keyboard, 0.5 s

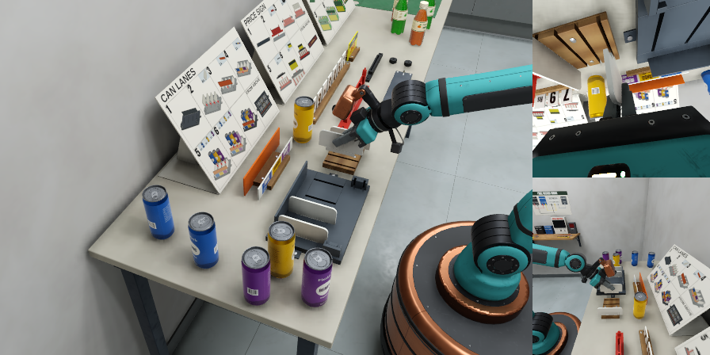R 188 758 988, -64 71 29, -40 1 -92, 4. Camera 861, 0 67 74, 100 1 0

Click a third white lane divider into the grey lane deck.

> a46 r3 s100 x4
